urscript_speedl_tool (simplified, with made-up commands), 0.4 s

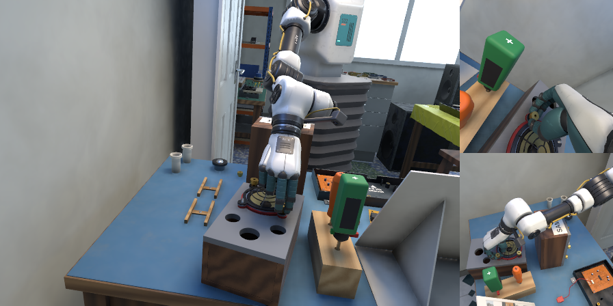R 131 319 554, 0 100 0, -20 0 -98, 8, tips 16 37 123, 24 60 125, 6 60 125, -10 40 60, -21 40 54. Base. Camera 456, 2 36 93, 100 -7 0

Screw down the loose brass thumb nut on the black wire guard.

speedl(in_tool([0.003, -0.030, -0.001, 0.00, 0.00, 0.00]), a=5)
rq_move(255)
set_thumb([-0.004, -0.028, 0.011])
set_index([0.003, 0.014, 0.005])
set_middle([0.001, 0.015, 0.006])
set_ring([0.000, 0.001, -0.004])
set_little([-0.001, 0.002, -0.003])
set_base([0.000, 0.000, 0.000])
